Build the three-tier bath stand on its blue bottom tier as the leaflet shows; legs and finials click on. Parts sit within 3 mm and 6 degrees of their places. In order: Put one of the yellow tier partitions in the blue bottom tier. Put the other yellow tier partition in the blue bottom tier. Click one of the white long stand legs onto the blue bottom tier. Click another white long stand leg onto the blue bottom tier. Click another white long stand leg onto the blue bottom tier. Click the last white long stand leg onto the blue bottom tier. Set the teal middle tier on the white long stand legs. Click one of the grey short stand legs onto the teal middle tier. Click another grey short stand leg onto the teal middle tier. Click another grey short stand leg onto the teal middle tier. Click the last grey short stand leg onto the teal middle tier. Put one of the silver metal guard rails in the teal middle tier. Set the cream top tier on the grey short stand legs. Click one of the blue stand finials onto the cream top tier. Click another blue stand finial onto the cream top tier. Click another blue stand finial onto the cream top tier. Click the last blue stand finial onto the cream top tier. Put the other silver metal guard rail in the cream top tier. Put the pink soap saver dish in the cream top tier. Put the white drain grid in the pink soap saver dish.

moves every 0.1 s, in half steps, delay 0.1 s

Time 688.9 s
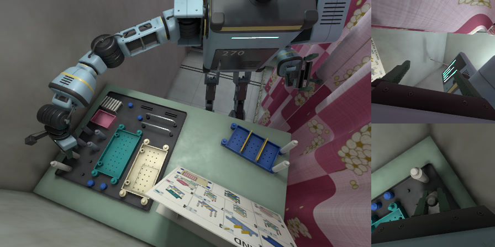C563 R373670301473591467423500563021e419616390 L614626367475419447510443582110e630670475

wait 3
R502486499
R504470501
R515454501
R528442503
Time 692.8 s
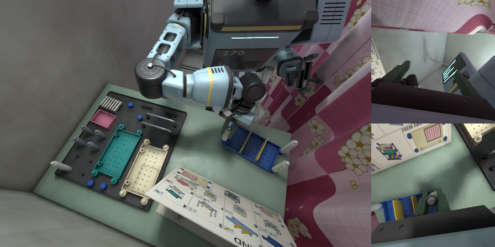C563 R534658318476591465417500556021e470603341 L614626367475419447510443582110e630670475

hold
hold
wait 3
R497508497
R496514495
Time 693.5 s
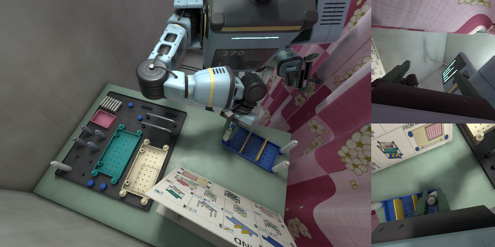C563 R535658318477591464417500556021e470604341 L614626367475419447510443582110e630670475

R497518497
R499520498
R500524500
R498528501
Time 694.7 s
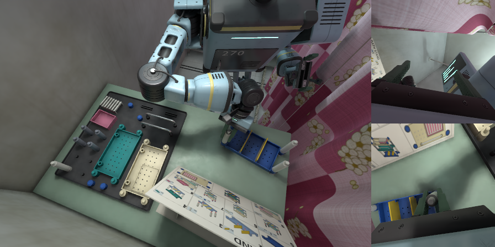C563 R534664317477590464417501556020e470607341 L614626367475419447510443582110e630670475

hold
hold
R500502500503500501519
hold
hold
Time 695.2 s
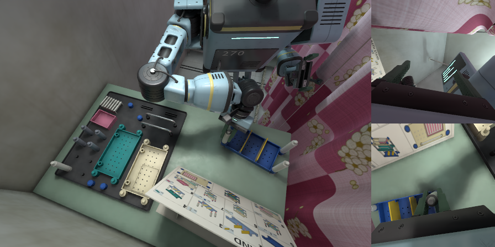C563 R534664317476590464417501556030e470607341 L614626368475419447510443582110e630670475

R500498500
R500496500
R500490500
R500480500
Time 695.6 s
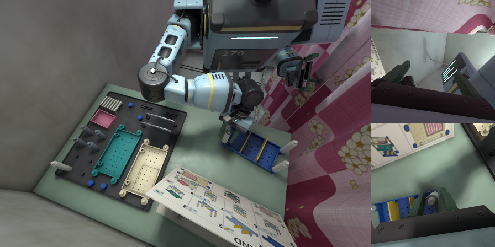C563 R534663317476591465417500556039e470606341 L614626367475419447510443582110e630670475

R500462500
R497446499e497450505
R482430496e484430514
R461424492
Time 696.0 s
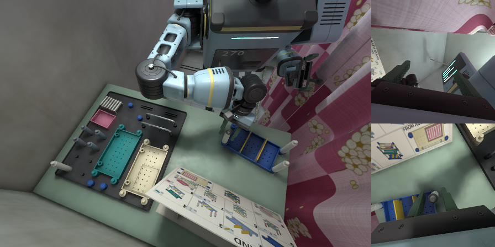C563 R534654317476590464417500556039e468597343 L614626367475419447510443582110e630669475

R430452488500502500500
R404486484498502501500
R392502481496502501500
R391506482
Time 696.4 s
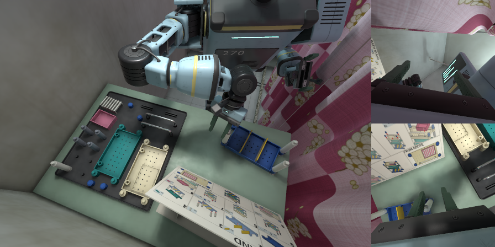C563 R517646314476590464417500556039e452594351 L614626367475419447510443582110e630669475

R391506482499502503500
R391504482497502503500
R391504482497502503500
R392506481e440510565
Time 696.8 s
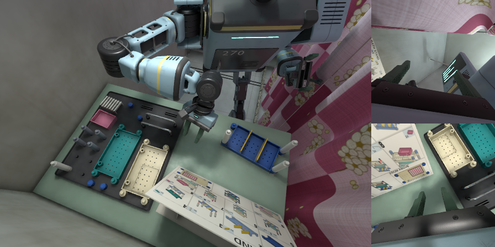C563 R493646310474589462418500557039e435598365 L614626367475419447510443582110e630669475

R392504480497502503500
R392504481
R391504482497502503500
R391504482
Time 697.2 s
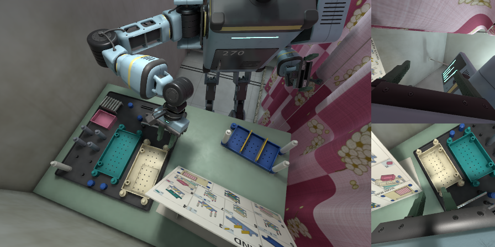C563 R470648305472588461419500558039e425601378 L614626367475419447510443582110e630669475

R391504482497502503500
R391504482
R392504481497502503500
R392504481497504503500
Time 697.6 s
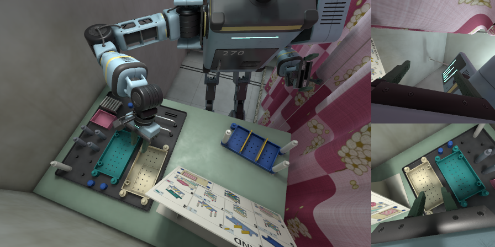C563 R446648301470587460419500559039e419604389 L614626367475419447510443582110e630669475

R391504482
R391504482496502501500
R392504481497502503500
R391504482497502503500
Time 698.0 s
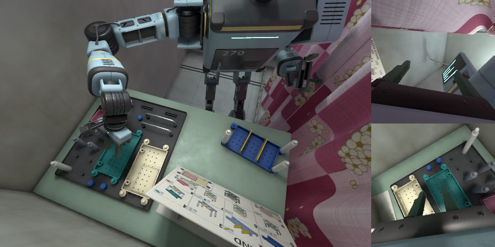C563 R422649297468585459421500561039e417606394 L614626367475419447510443582110e630669475

R392504481497502503500
R392504481497502503500e501496497
R392502480497502503500
R392502480497502503500
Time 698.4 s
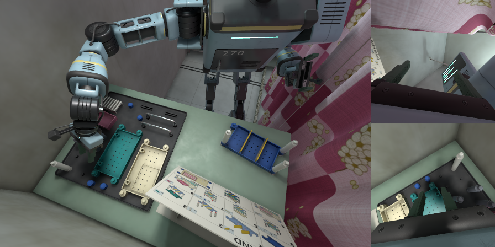C563 R399650292466584457421500562039e418605393 L614626367475419447510443582110e630669475

R392504481497502503500
R396502480497502503500
R412504483497502503500
R432506487
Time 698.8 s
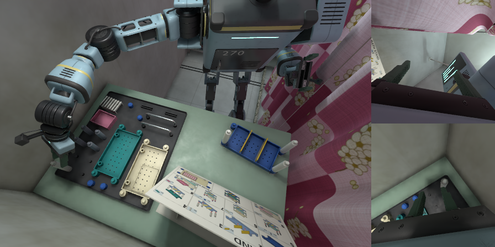C563 R376651288465583456422500563039e421607384 L614626367475419447510443582110e630669475

R457512491
R477514493499500503500
R490510495
hold
